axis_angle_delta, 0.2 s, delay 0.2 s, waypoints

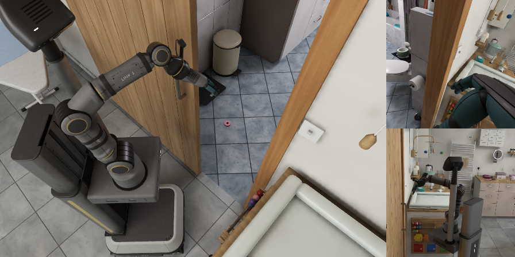R 383 185 1196, 26 40 -88, 79 -62 -5, 81, tips 13 -10 103, 18 89 104, 3 90 105. Camera 358 -448 1894, -2 54 -84, 100 -1 -4

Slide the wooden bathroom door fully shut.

position: -0.5 2.0 0.8; rotation: -0.22 -0.76 0.61 3.5; index: 0.0 0.0 0.0
